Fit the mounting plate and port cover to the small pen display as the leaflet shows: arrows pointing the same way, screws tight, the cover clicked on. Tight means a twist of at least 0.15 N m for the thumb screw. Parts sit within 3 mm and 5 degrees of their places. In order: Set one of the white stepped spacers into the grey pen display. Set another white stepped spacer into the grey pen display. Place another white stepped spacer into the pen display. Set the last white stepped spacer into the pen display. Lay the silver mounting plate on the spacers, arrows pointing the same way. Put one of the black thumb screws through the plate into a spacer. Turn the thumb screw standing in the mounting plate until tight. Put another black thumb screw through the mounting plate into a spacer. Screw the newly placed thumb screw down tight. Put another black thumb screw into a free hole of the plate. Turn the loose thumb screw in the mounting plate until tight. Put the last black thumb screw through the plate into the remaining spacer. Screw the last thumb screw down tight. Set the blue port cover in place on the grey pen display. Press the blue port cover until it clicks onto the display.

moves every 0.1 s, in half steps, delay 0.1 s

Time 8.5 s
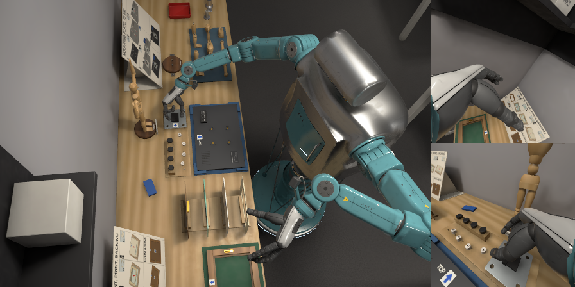C563 R462876472517581444405500470027t515518624i515576625m506544574e543816517 L527747307413549505500489599096t515512623i521394624m504394625e635728301

R496514510
R497504503
R499500502500500500500
R500500500
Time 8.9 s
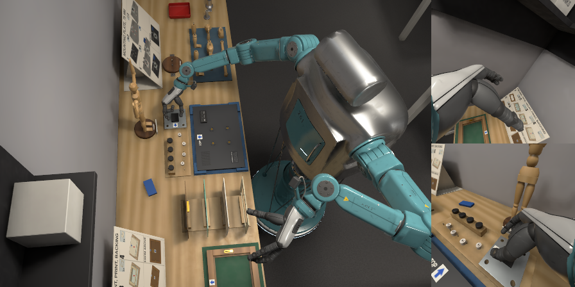C563 R461878473517582446405500470027t515518624i515576625m506544574e542817516 L528747307413549505500489599096t515512623i521394624m504394625e635728301

hold
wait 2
R502506494t500504500i500496500
R505516486
R509528471t500504500i500496500
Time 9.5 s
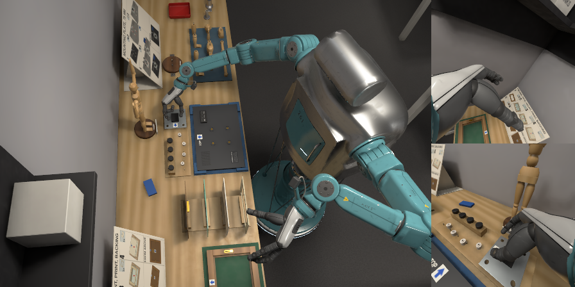C563 R462879472517582446405500470025t515519624i515574625m506544574e543817515 L528747307413549505500489599096t515512623i521394624m504394625e635728301

R513538461t500504500i500496500
R516544455t500504500i500496500
R517546454t500504500i500496500
R513540461t500510498i501490498m500500499
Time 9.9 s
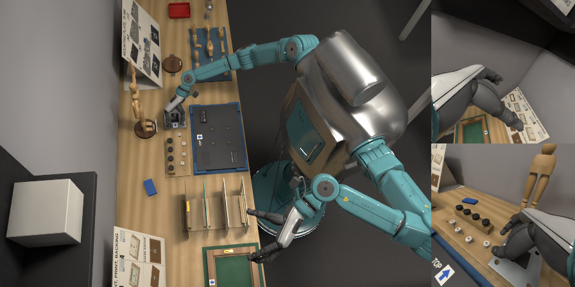C563 R464887464517582446405500470018t515524624i515570625m506544574e543822509 L528747307413549505500489599096t515512623i521394624m504394625e635728301

R511532470t500501500i500499500m500499500
R506522481t500507498i501493498m500500499
R504514490t500497501i500504501m500500501
hold
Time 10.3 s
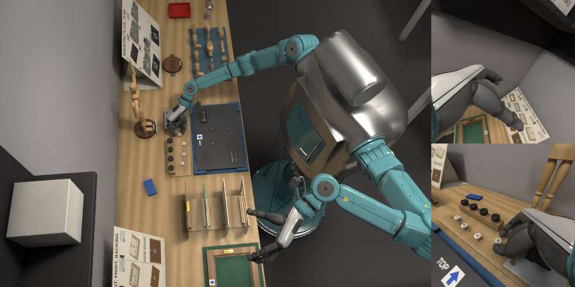C563 R466893459517582446405500470008t515530623i516563624m506543574e543824505 L528747307413549505500489599096t515512623i521394624m504394625e635728301

Ri499504501
R501500498
Rt500499500
hold
